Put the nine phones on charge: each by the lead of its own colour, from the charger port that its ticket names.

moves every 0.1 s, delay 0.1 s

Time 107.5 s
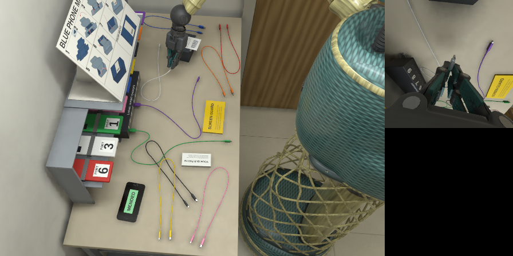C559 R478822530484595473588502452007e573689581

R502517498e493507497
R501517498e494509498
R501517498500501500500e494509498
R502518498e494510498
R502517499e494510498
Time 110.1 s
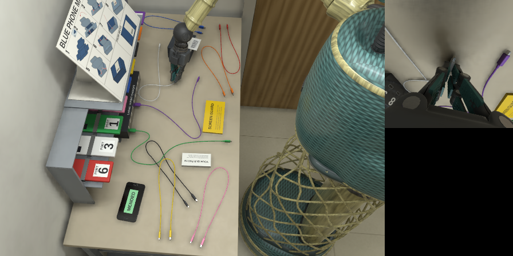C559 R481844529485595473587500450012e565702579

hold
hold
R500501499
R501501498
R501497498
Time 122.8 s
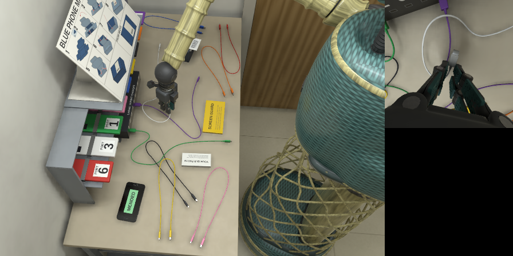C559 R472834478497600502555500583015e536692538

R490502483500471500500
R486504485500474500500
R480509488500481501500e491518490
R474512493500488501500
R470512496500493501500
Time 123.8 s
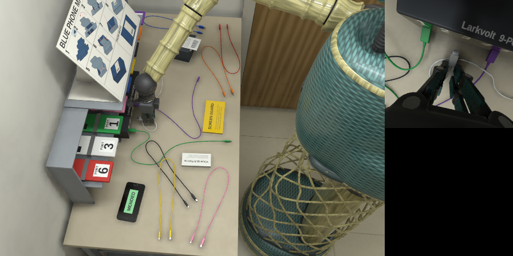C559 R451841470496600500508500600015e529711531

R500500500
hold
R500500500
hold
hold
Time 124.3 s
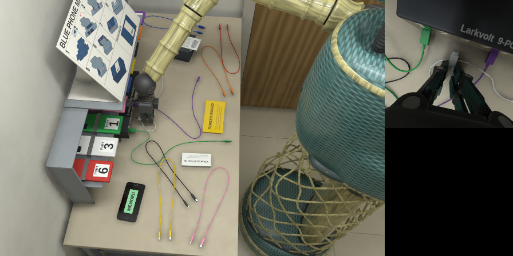C559 R451842470495600500508500600015e529712531

hold
hold
hold
hold
hold
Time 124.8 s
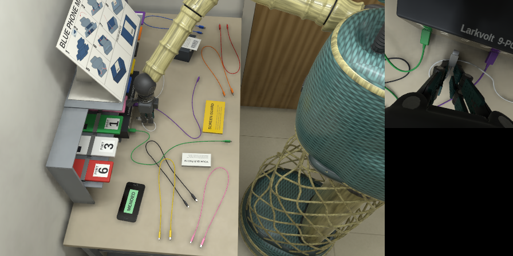C559 R451842470495600500508500600015e529712531

hold
hold
hold
hold
hold
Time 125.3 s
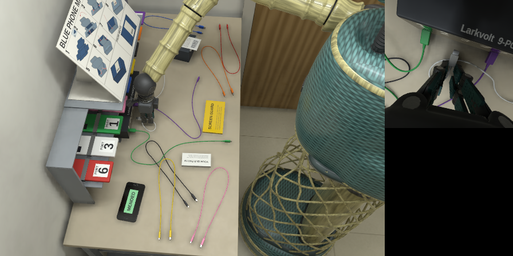C559 R451842470495600500508500600015e529712531

hold
hold
hold
hold
hold
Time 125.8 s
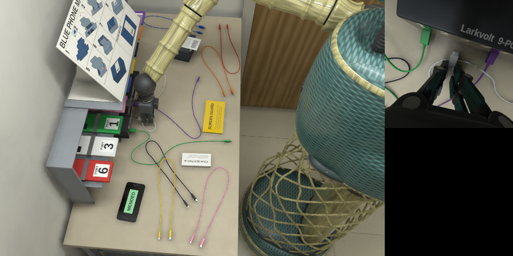C559 R451842470495600500508500600015e529712531

hold
hold
hold
R498499501500500499500
R496499502500500498500
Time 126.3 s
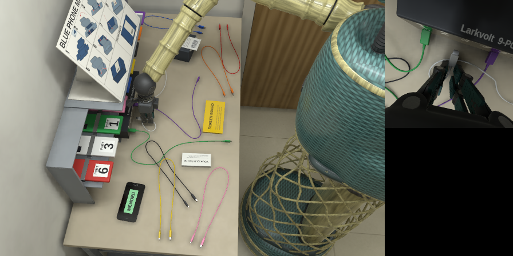C559 R451841470495600500508500600015e529712531

R494499503500500498500
R492499504
R493499503501500499500
R496499501
R498499499
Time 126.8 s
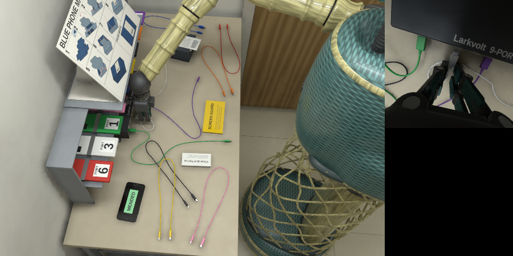C559 R447841472499600501508500600015e528714530

hold
hold
hold
R500500500
hold
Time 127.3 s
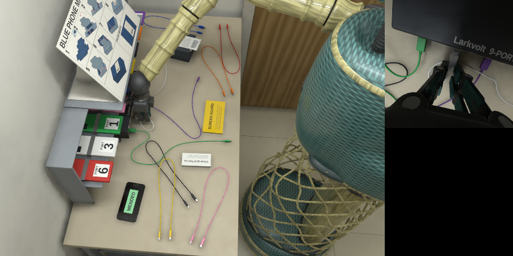C559 R447841472498600501508499600015e528714530

R500500501
hold
hold
hold
R501500499
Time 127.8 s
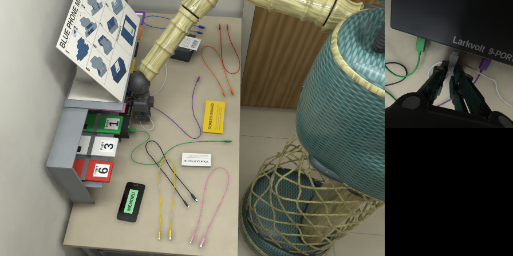C559 R447841472498600501508499600015e528714530

hold
hold
hold
R498500500
R496500500
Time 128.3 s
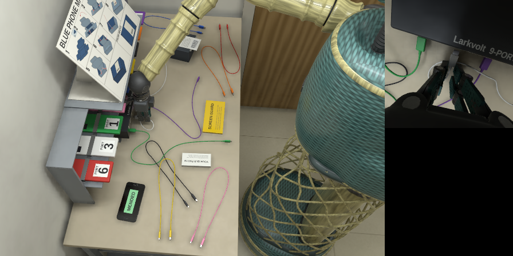C559 R447841472498600501508499600015e528714530

R494500500
R494500500
R494500500500500501500
R494500500500500503500
R495500500500500505500
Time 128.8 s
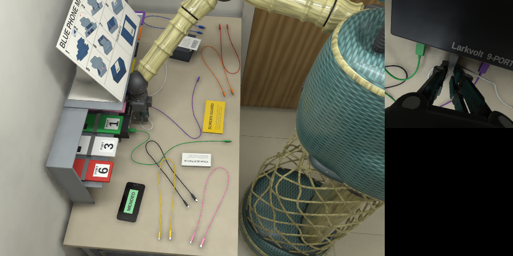C559 R445841472498600501508499600015e527716529

R495499501500500505500
R495499501500500505500
R495498501501500506500
hold
R494497500
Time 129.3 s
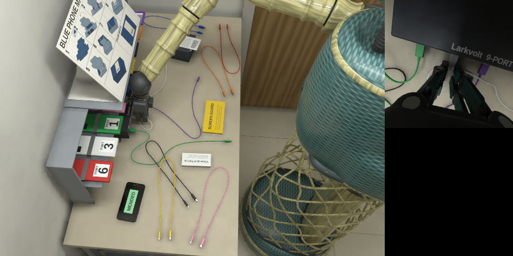C559 R444842472492600501508500600015e528714530

R493497500
hold
R493497501
hold
R492498501500500503500
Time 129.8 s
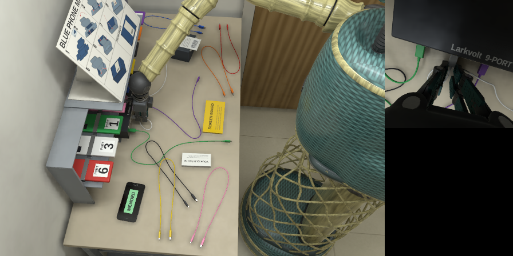C559 R444841472492600501508499600015e528714529

hold
hold
hold
R500500500500500501500
R501499500500500502500
R501498500500500503500
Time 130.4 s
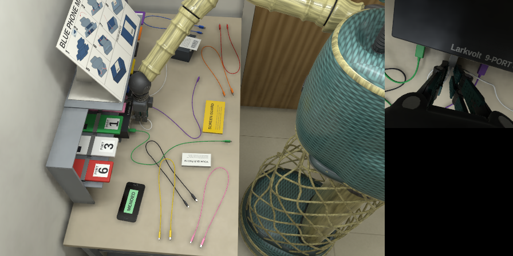C559 R444841472492600501508500600015e528714530

hold
hold
R501498500
hold
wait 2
R501499500500500500500
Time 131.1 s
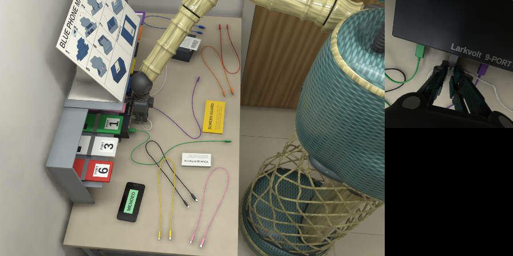C559 R444841472490599501508500600015e528713530

hold
hold
hold
R500500500
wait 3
R500499500500500500510
R500499500500500500508
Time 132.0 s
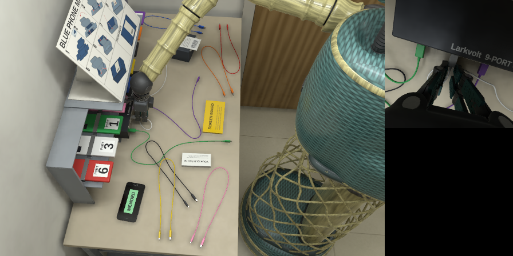C559 R444842472490599501508500600015e528713530

hold
hold
R501500500
R502499500
R504497500
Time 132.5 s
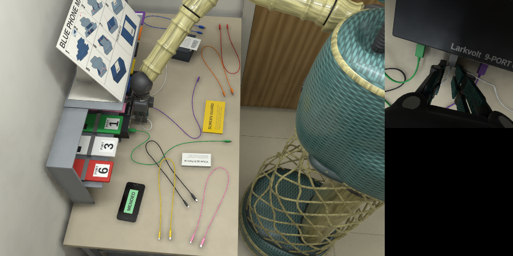C559 R444841472490599501508500600023e528713530

R507495499
R512493498
R520490498
R527487498
R531487497
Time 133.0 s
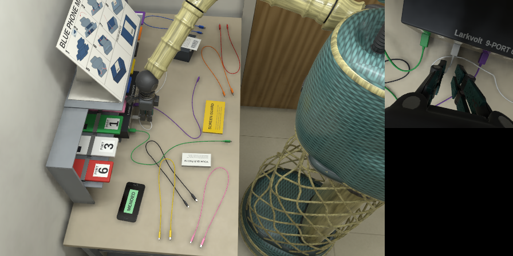C559 R451837472489599501508500600023e530708533

R529488498
R522492498
R514495498
R507498499
hold
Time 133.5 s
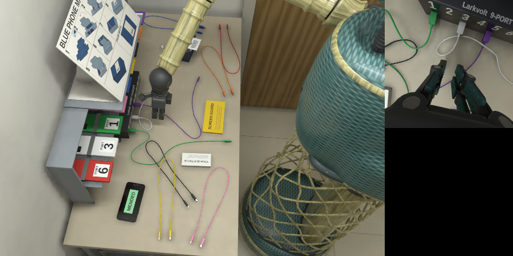C559 R463833471489599501508500600023e533698537

hold
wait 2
R500499502500501500500
R501498506500503500500
R502496511500505500500
R503495515500507500500
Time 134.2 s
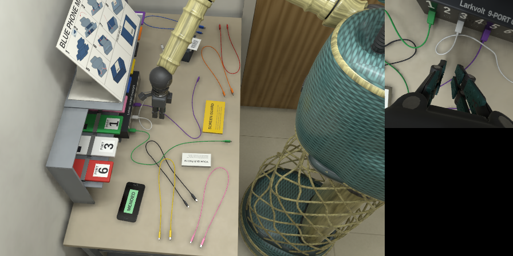C559 R464832472490599501510500599023e534698538

R503493519499509499500e510499518
R504493522499511499500e512502522
R506492526499513499500e514501524
R507491528499515499500e516501526
R508489531499516499500e518499527
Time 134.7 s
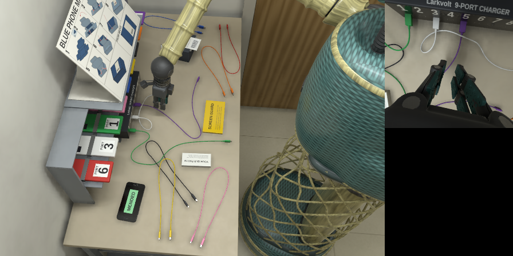C559 R466829483491600501528501596023e539697547

R510489534499517498500e521499529
R511488536499518498500e523499530
R513488537499519499500e526501532
R514487538499520499500e528500532
R515487538499520499500e529503532
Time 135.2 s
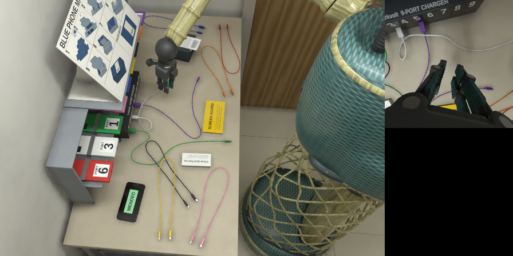C559 R471822502494600502558502581023e552696564

R516486538499520498500e531502531
R518487539498521498500e532503530
R519487537499521499500e534501529
R520487536499520499500e533502526
R520488534499520499500e534503525
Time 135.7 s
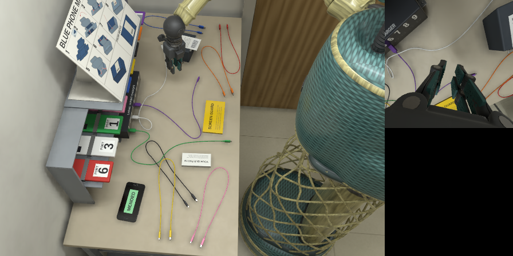C559 R480815523496600501585503552023e569697581

R520488533499519499500e533504523
R519489531499518498500e531504520
R519491528500517498500e530503518
R518491525500515499500e528504516
R517491523500514499500e526504514
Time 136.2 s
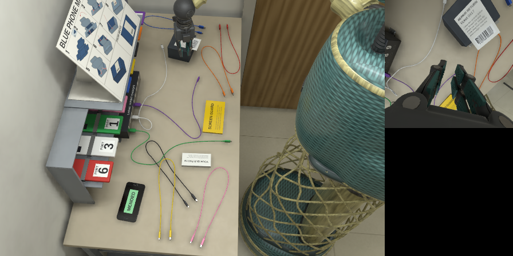C559 R491809541499600500598501519023e587699593

R516493520500513499500e524503512
R514494517500511499500e522501510
R512495513500509499500e518502508
R510496510500507499500e514502506
R507497507500505500500e510501504
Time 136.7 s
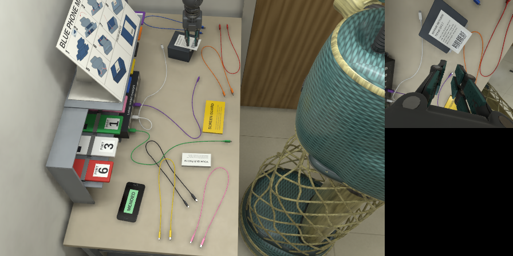C559 R500805551500600500600500496023e600701599

R503497505500503500500e507501503
R501499502
R500500500500501500500
R500500499
hold
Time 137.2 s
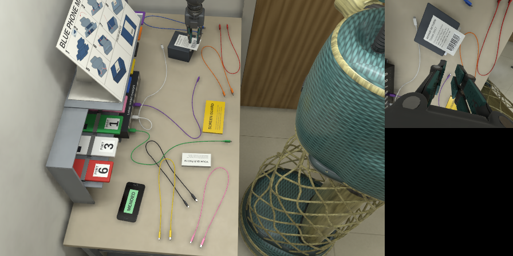C559 R502805554500600500600500491023e603701601

hold
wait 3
R500499498
hold
hold
R499500500500500500540
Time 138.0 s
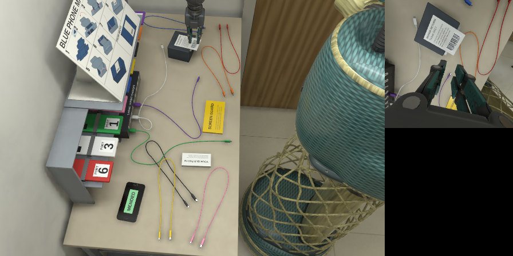C559 R502804553500600500600500491023e603701601

R495502503500500500540
R489505507500500500540
R481510513500500500540
R473515519500499500540
R465519525500500500529
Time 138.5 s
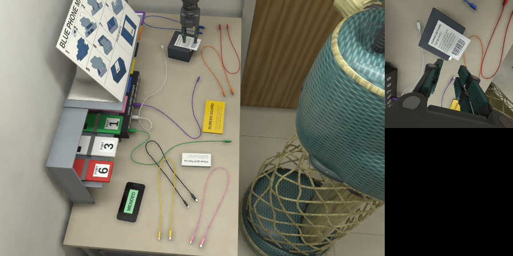C559 R495808558500600500600500491049e600703600

R459521528500500500500
R458522529
R458522528
R460519524
R462515518
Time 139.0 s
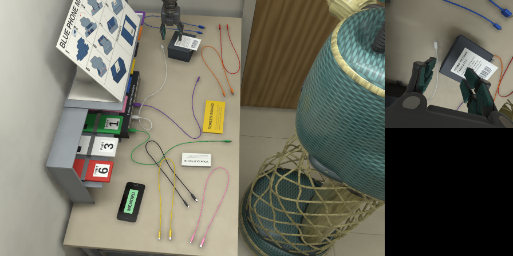C559 R473819573501600499600499491066e584712593

R466511512
R471508506
R479505503
R486503501
R492501501
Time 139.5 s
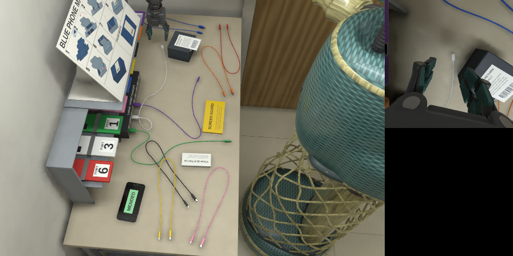C559 R458824578501600499600499491066e570720584

hold
hold
hold
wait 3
R501502499499498500460
R502505500498496500460
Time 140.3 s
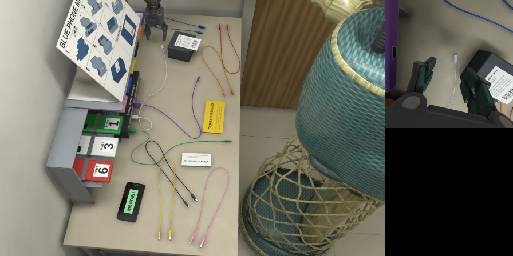C559 R457825578500600499600500491066e568721583

R504509500495494500460
R505512500493492500477
R506515501491491500500
R506515501491490500500
R507516501491489499500
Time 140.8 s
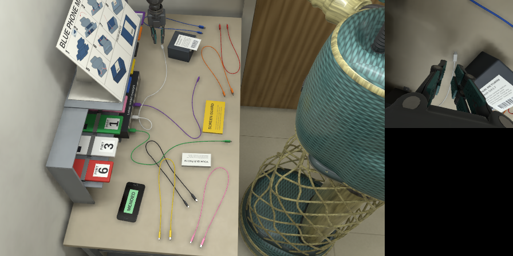C559 R459831578501599487600499505022e570727585

R506515501491489499500
R505515501491490499500
R505514501492491499500
R504510500495494499500
R502506500497496499500
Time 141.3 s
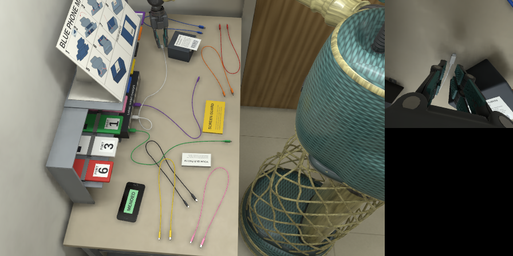C559 R462839579507596472597500524022e570738583

R501502500
hold
R500500499500500500500
hold
hold
R500501500
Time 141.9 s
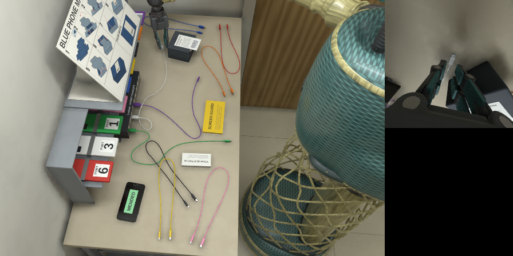C559 R463840579508595470596500526022e569741582

R500503500
R500504499
R500504499
R500504500
R500504500
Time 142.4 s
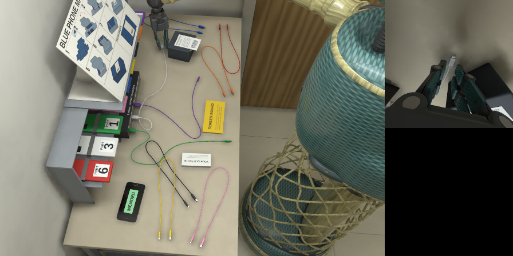C559 R462842579508595470596500526022e568742582

R500504499
R500504499
R500503500
R500502500
R500502499
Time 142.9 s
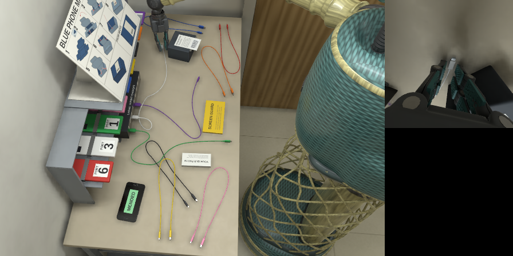C559 R462844579508595470596500526022e568743581

R500502499
R500502500
R500502500
hold
R500503500
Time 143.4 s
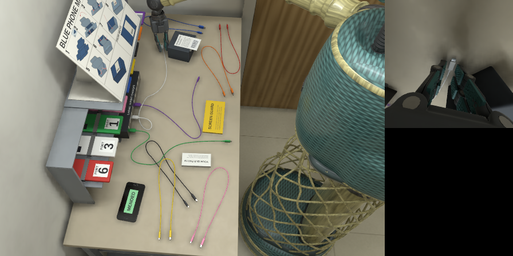C559 R462845579508595471596500526022e568744581

R500504500
R500500500
hold
hold
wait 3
R501500499499500500478
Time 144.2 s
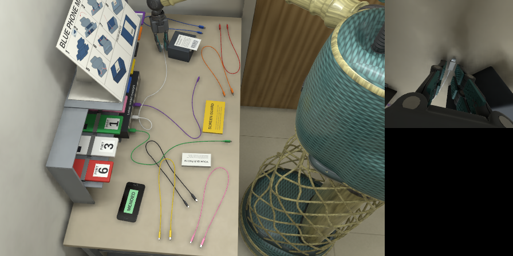C559 R462845579508595471596500526022e568744581

hold
hold
hold
hold
hold
R500497499
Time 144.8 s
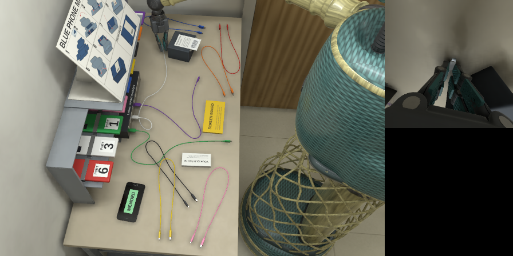C559 R463845579508595470596500526011e568744581

R500494499
R500489498
R500484497500501500500
R500480497
R500478497500501500500
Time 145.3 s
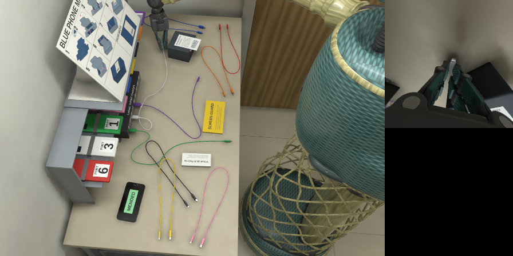C559 R463841578508595470597500526011e569741582

R500478496500501500500
R499477496500501500500
R499477496
R500478496500501500500
R500478496
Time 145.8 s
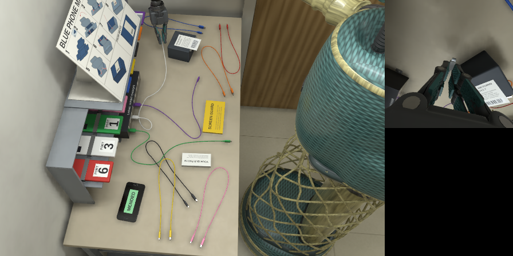C559 R462829577507595470597500524011e571734585

R500479495499502500500
R499481489499504500500
R499485483500506500500
R499491475500508499500
R498495469500511500500
